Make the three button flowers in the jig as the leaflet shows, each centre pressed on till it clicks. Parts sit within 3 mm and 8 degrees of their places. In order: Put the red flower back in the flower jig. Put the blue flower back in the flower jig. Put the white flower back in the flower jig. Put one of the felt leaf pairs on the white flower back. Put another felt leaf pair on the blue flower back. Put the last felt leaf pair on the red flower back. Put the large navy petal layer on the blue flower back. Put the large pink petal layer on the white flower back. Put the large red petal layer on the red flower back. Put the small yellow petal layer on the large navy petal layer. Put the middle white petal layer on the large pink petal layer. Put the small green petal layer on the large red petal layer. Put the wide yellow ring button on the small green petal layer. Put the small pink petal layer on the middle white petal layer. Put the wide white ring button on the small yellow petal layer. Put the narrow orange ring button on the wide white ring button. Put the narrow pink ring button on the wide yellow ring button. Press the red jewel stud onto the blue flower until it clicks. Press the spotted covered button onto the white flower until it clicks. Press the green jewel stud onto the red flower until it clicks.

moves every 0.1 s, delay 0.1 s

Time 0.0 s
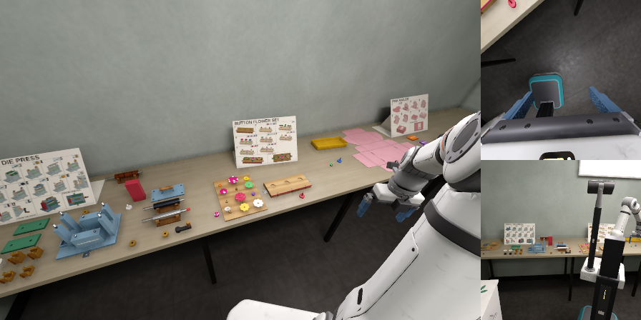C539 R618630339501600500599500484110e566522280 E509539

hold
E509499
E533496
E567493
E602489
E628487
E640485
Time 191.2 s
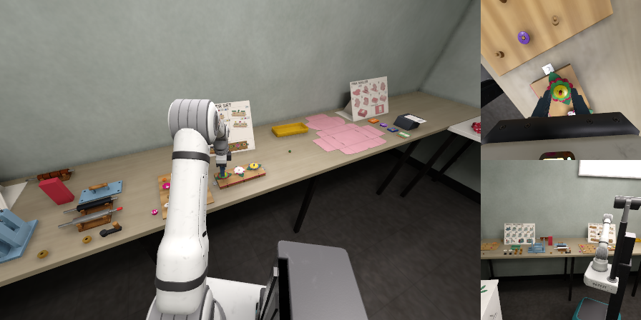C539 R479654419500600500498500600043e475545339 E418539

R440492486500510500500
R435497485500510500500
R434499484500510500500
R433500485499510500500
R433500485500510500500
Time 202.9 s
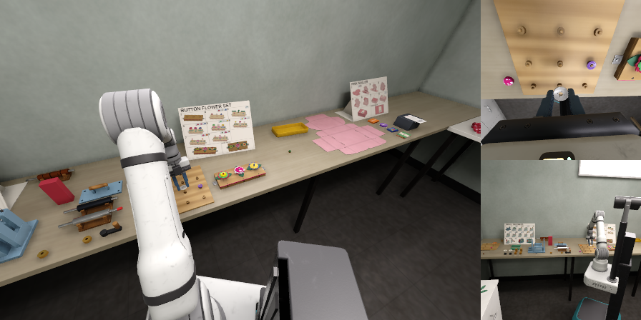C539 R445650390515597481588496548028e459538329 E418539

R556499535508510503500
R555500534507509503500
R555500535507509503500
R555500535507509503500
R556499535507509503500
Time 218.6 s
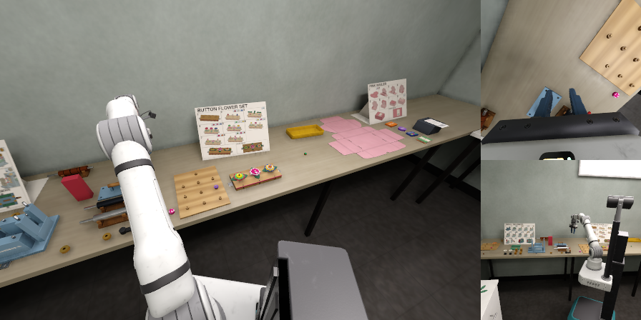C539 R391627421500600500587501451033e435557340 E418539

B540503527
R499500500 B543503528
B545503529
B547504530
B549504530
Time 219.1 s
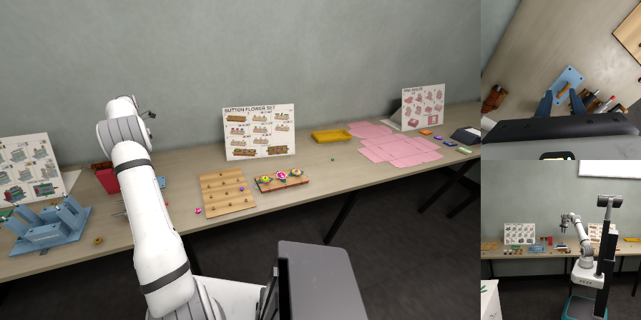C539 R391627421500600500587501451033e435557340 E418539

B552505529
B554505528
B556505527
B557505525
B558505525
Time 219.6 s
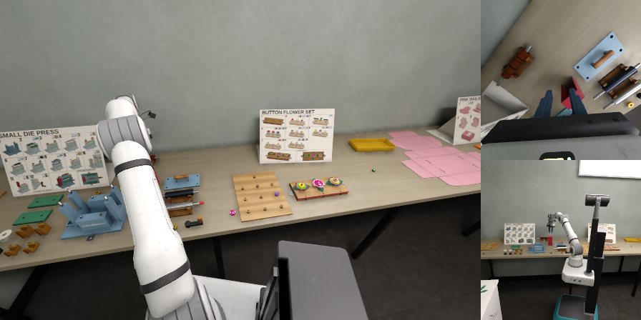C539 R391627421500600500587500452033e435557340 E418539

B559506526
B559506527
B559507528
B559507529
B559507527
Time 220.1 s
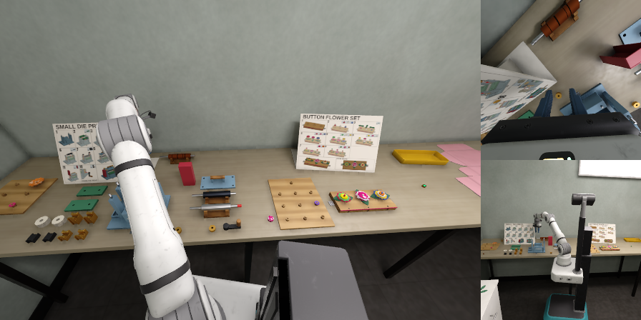C539 R391627421500600500587501451033e435557340 E418539

B559508527
B558508527
B557509526
B555509524
B554509522
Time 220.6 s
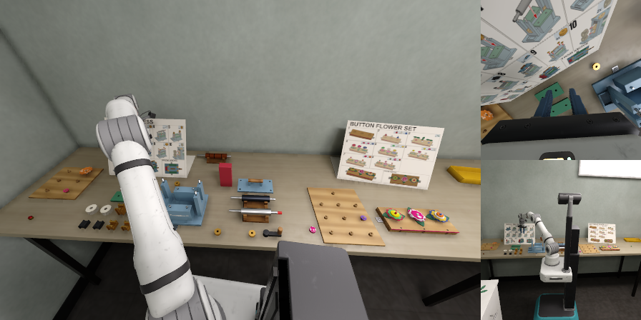C539 R391627421500600500587500451033e435557340 E418539

B553510522
B551510521
B549510519
B547511518
R501500501 B545511515
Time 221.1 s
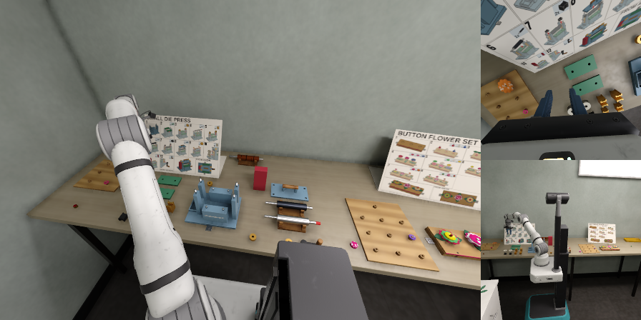C539 R391627421500600500587500451033e435557340 E418539

B542511514
R501500500 B540512512
B537512509
B534512507
B530512505
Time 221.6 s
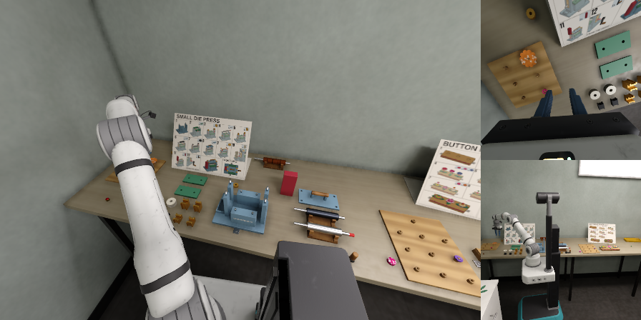C539 R391627421500600500587500452033e436557340 E418539

B527513502
B524513499
B520513497
B517513495
B513514494
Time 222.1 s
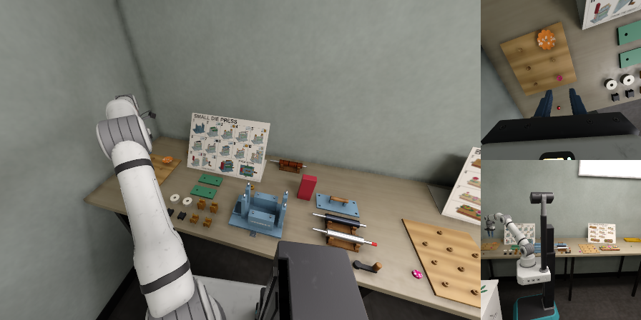C539 R392627421500600500587500451033e436557340 E418539

B509514493
hold
hold
hold
hold
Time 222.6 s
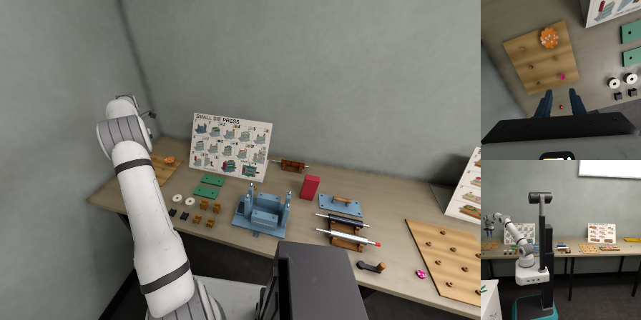C539 R391627421500600500587500451033e435557340 E418539

hold
R500516498 B500500500
R500533496
R500552494499499500500
R498560495
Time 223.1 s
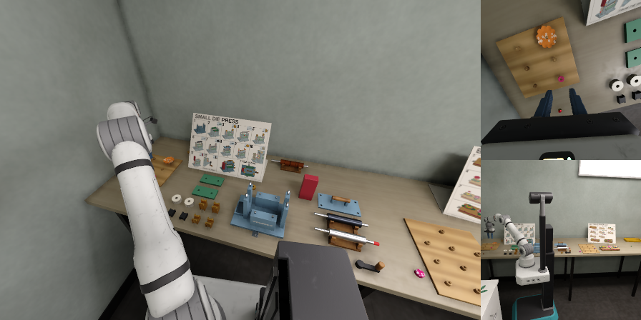C539 R391639420500600500588500452033e434558341 E418539

R499555496500498500500
R500539497
R500520498
hold
hold
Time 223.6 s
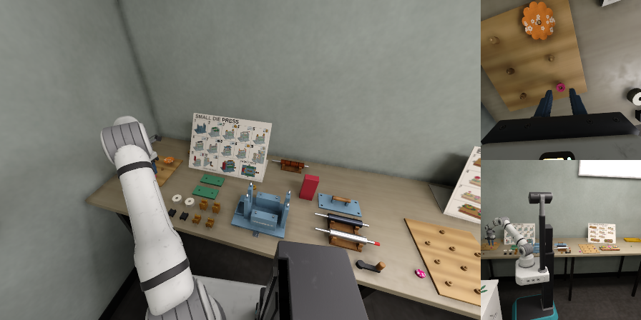C539 R391657419500600500588500453033e433563343 E418539

hold
hold
R500511500
R499522499
R499523499500500499500
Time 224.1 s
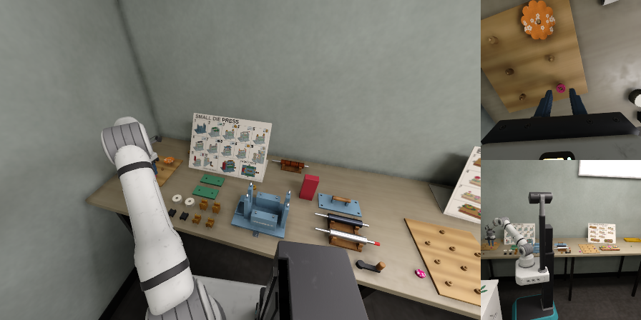C539 R391660419500600500588500453033e432565344 E418539

R500514499
R501506500
hold
hold
R500499500500500500483
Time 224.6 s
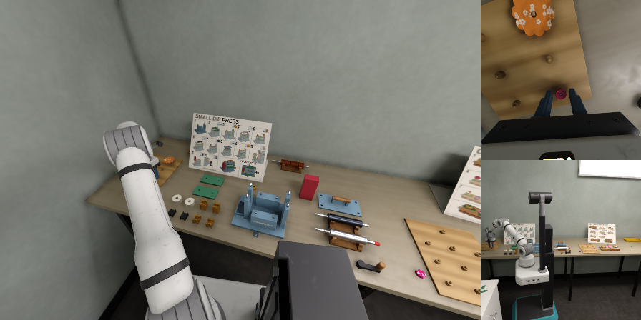C539 R391664419500600500588500453033e431566345 E418539

hold
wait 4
R500500500500500500494
hold
hold
R500486500
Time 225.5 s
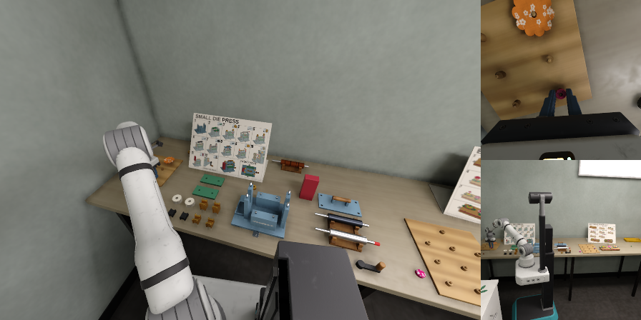C539 R391664419500600500589500453020e431567345 E418539

R504472500500498501500
R521462500500495501500
R541465500500493500500
R557475501500492500500
R566486501500492500500
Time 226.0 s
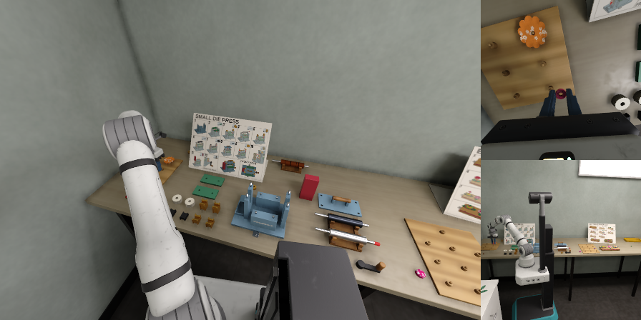C539 R405649419499600501592501461020e441555341 E418539

R570494501499493499500
R570495502499493499500
R570494501500493499500
R570494501500493500500
R570494501500493500500
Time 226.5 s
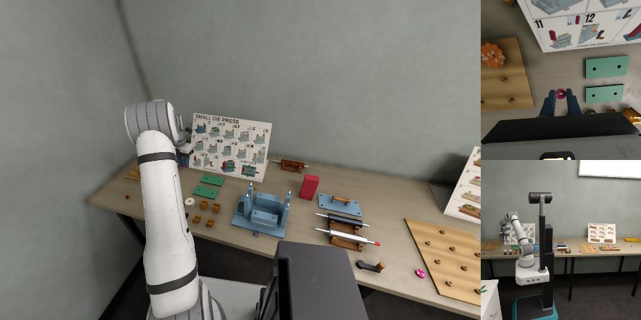C539 R440646420500600500596500473020e458546339 E418539

R570495501500493500500
R570494502500492499500
R570494501500492499500
R569494502500493499500
R569494501500493500500
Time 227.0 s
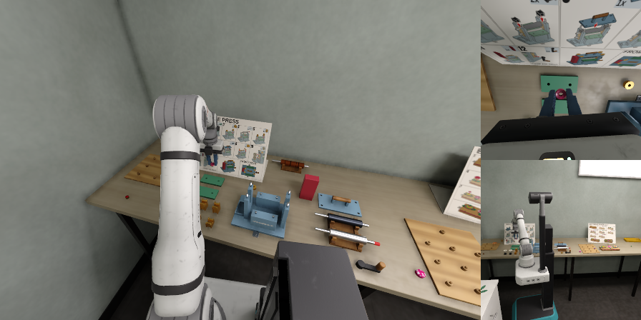C539 R476644421500600500599500486020e475543338 E418539

R569494502500493500500
R570495502500493500500
R570495502500493499500
R570495501500493499500
R569494501500493499500
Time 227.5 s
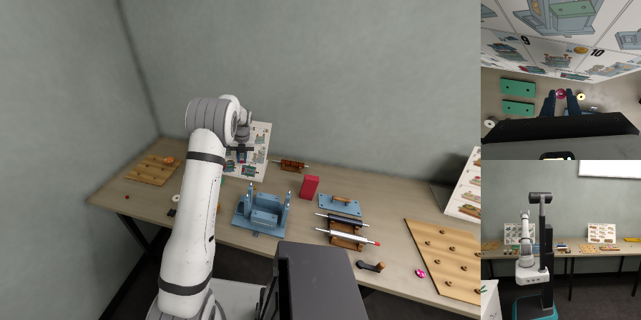C539 R511641422500600500600500499020e491546339 E418539

R569494501500493500500
R570495501500493500500
R570495502500493500500
R568495502500493499500
R564495502501493499500
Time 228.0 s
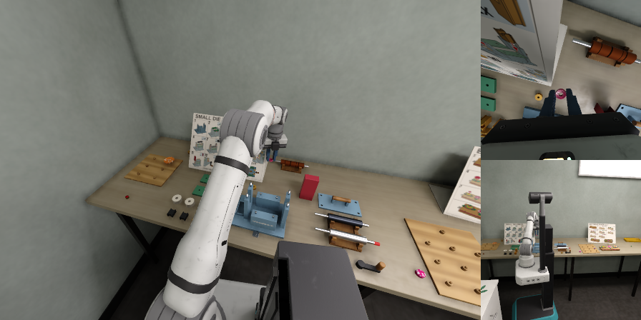C539 R546638422499600500599501511020e508556341 E418539

R551496501501494499500
R535498500
R516499500500498500500
hold
hold
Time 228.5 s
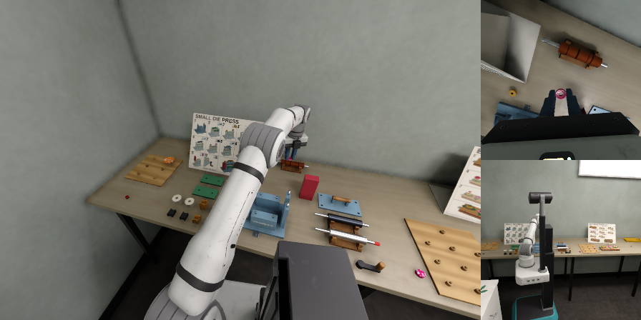C539 R562637422499600500598501518020e516563343 E418539

R500499500
hold
R501500500 B499500500
B495500497
B490500492
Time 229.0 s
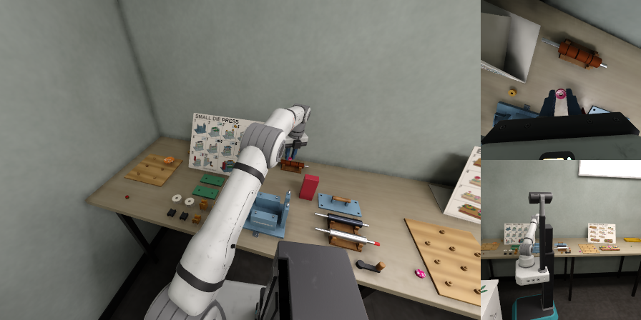C539 R562637422500600500598500518020e517564343 E418539

B485500486
B480500477
R501500499500501500500 B475501470
B470502465
B465502461
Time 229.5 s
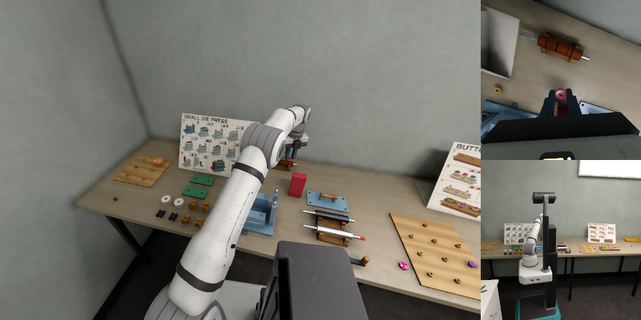C539 R562637422500600500599500517020e516563343 E418539

B461503459
B456504456
B453505453
B450506452
B449507451
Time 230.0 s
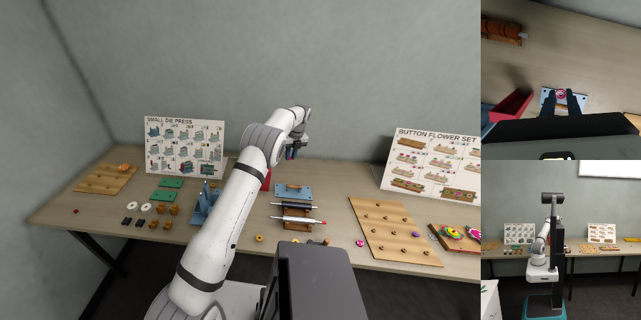C539 R562637422500600500599500517020e516563343 E418539

B447508454
B446510457
B445511458
B445512458
B445513459
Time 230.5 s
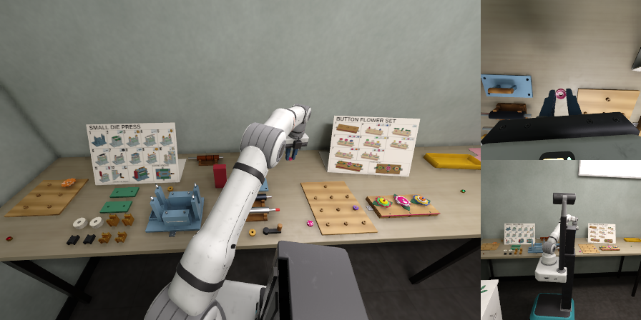C539 R562637422500600500599500517020e517563343 E418539

B446514458
B447515460
B448517463
B451518464
B454518467
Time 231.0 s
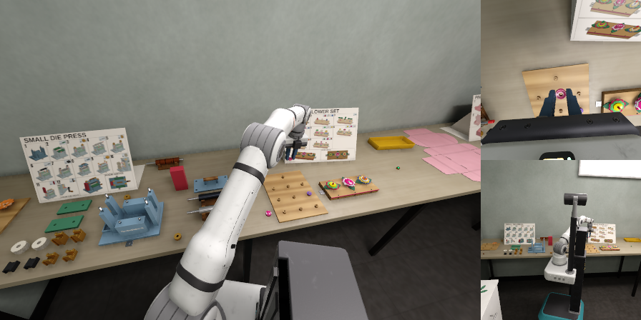C539 R562637422500600500599500517020e516563343 E418539

B457520471
B460521476
B464521479
B468522485
B474523491
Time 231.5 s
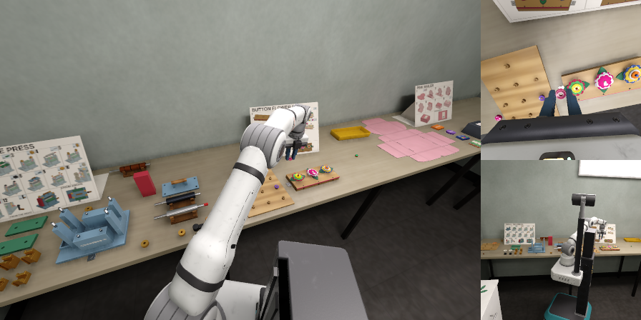C539 R562637422500600500599500517020e516563343 E418539

R499499500 B479524497
B485525503
B490525509
R498500500
hold
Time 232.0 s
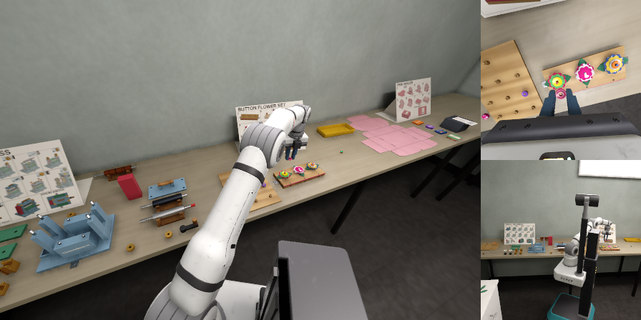C539 R562637422500600500599500517020e516563343 E418539

hold
hold
hold
hold
hold
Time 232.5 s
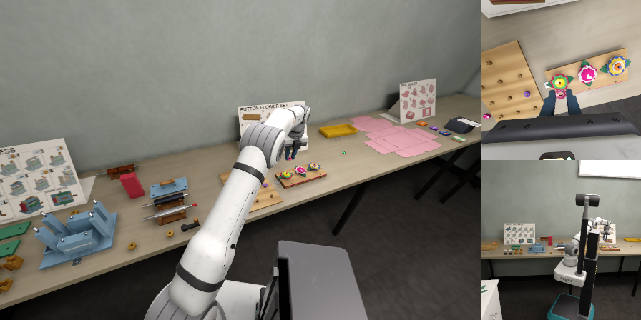C539 R562637422500600500599500517020e516563343 E418539

hold
R500501500 B500500500
R499509498
R498519495
R500531494
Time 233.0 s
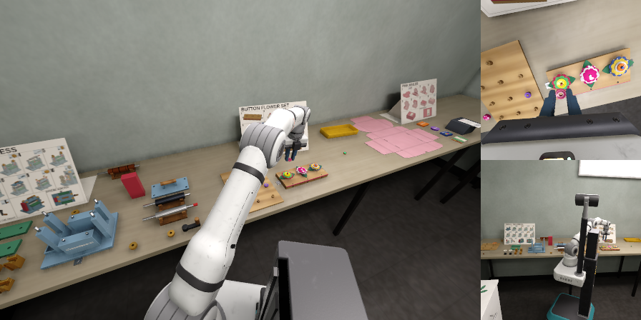C539 R562641421500600500599500517020e517563343 E418539

R500536493
R499533495
R500523497
R501512499
hold
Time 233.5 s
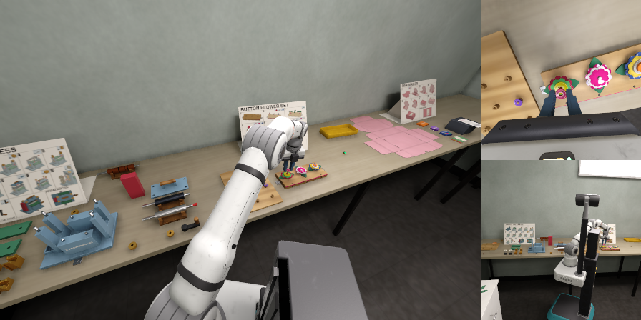C539 R562654419500600500599500517020e517565344 E418539

hold
hold
R500501500
R499504500
R499506500
R500506500
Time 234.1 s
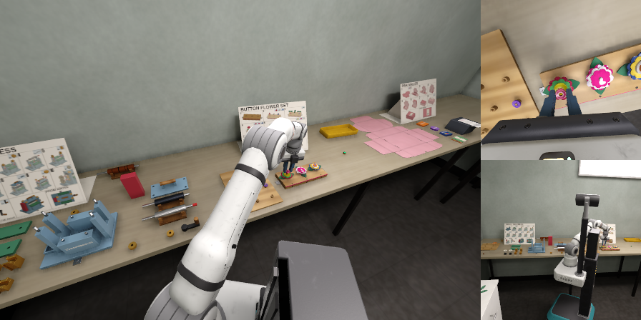C539 R562656419500600500599500517020e517566344 E418539

R500505500
R500505499
R500506500500500499500
R500505500
R500503500
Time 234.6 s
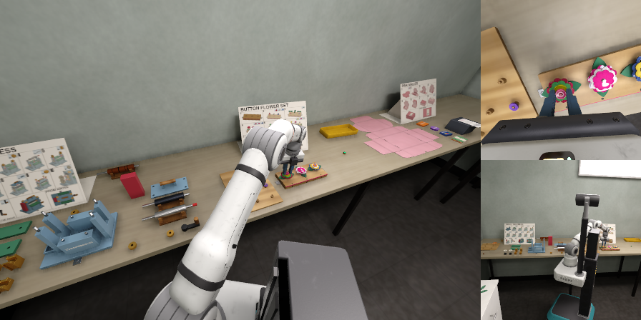C539 R562659419500600500599500517020e518567345 E418539

R500501500500500500510
hold
hold
hold
hold
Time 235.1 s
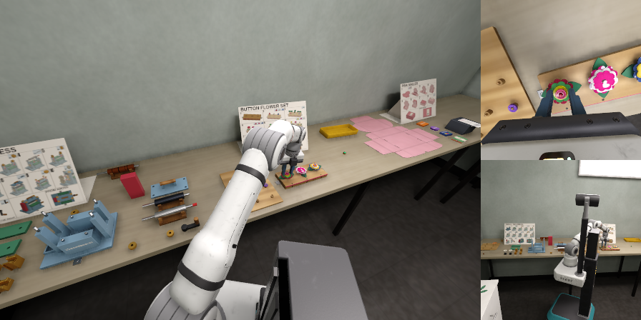C539 R562659419500600500599500517030e518567345 E418539

hold
R498486500
R493473500500500500496
R474467502
R453473504500501501500
R439477506
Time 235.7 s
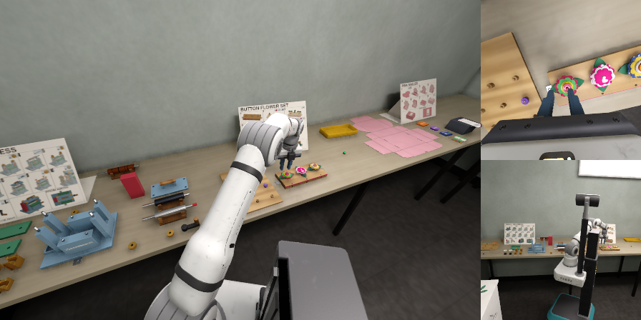C539 R552648420500600500599500516026e511559342 E418539

R436480506
R435481506499501500500
R434482506
R435482506
R436481505
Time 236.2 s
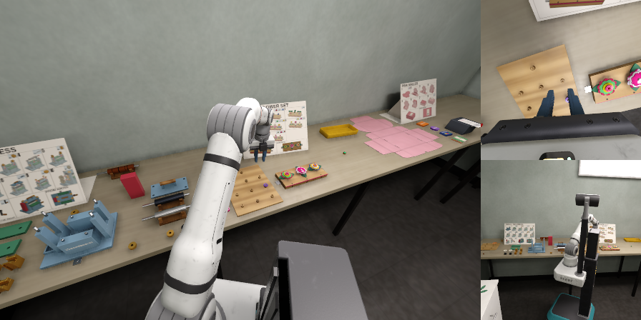C539 R520639423500600500599500515026e495548340 E418539

R435481505500501500500
R435482505
R436482506
R440483506
R452486505
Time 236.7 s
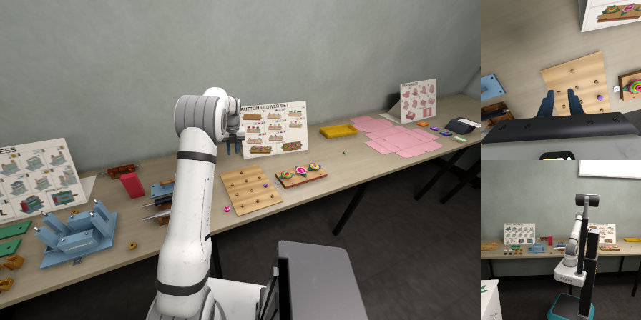C539 R487629426501600500599499514026e479543337 E418539

R467491503
R484496501
R494498500
hold
hold
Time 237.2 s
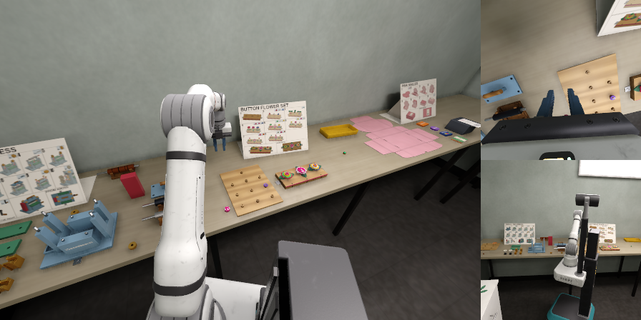C539 R478627426500600500599500514026e476543337 E418539

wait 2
R499500500 B501500501
B506500510
B514500528
R497500500 B521501547
B523500556
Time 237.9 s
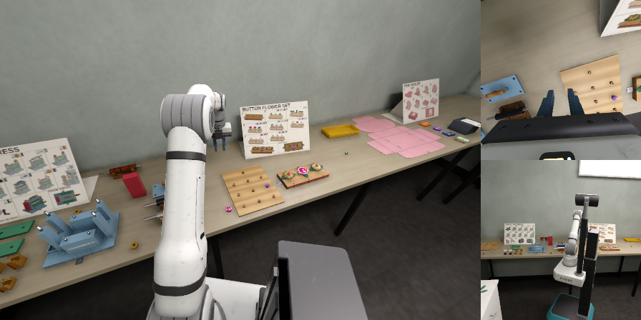C539 R478627426500600500599500514026e473543337 E418539

B519500552
B510500538
B506500525
B509501523
R500500500 B516502528
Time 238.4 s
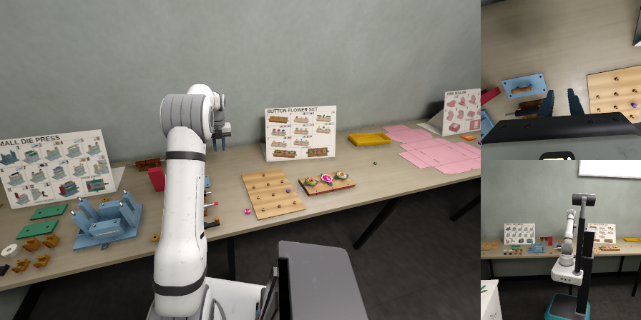C539 R477627426500600500599500514026e473543337 E418539

B524501535
B531501544
R499500500 B538502554
B543501564
R499500500 B548502575
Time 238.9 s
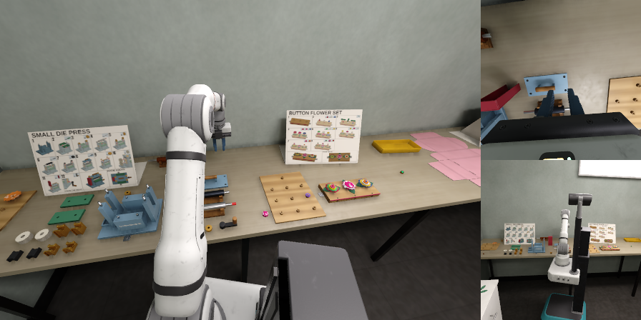C539 R478627426500600500599500514026e472543337 E418539

R499500500 B552503585
B555504593
R499500500 B557504600
B560507608
R496499498 B561507611
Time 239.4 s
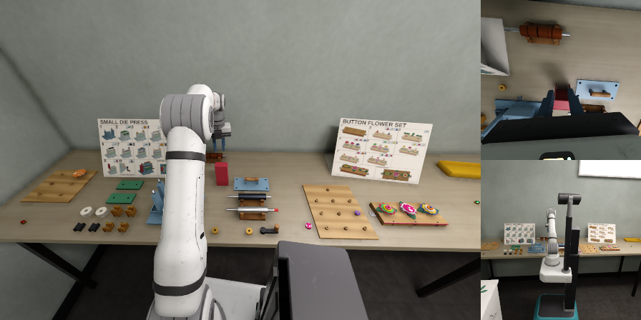C539 R477627426500600499599500514026e469543336 E417539

B560506611
R503502502 B562511607
B563511597
B558507588
R506503503 B558511577
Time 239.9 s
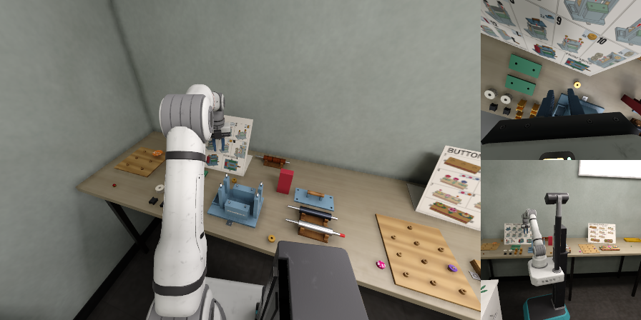C539 R477627426500600500599500514026e470543337 E418539

R496497496 B554510567
B547507561
R506504503 B543511545
B537511538
B530510534
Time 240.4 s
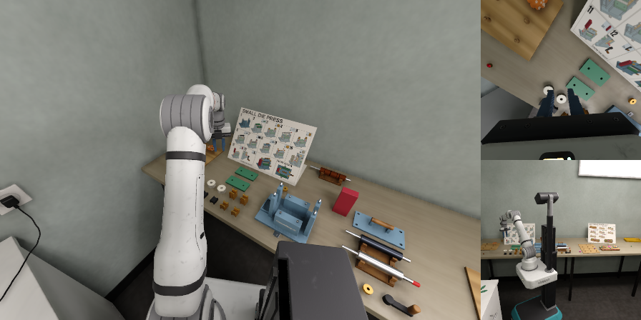C539 R478627427501600500599499514026e474543338 E418539

R505502501 B525512521
B518512513
R502499500 B511512506
hold
hold
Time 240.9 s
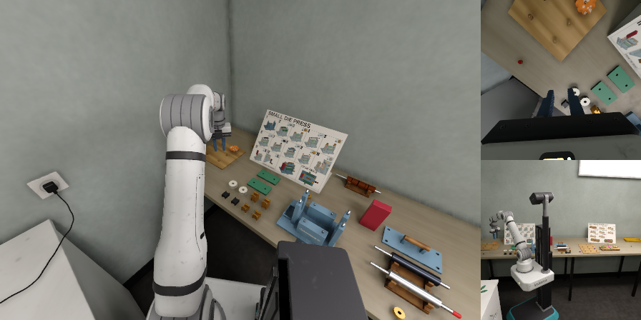C539 R478627426500600500599500514026e475543337 E418539

hold
hold
R488507503 B500500500
R474516506
R459526510
